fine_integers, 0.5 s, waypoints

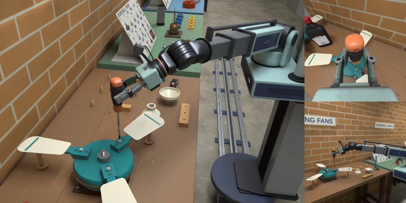R 643 624 1163, 79 44 -43, 49 -87 0, 36. Base. Camera 449 1321 1601, 11 -83 -54, -99 -14 2
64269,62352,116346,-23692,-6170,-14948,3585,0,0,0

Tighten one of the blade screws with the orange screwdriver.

64261,62426,115404,-23694,-6163,-14946,2604,-1,-21,0
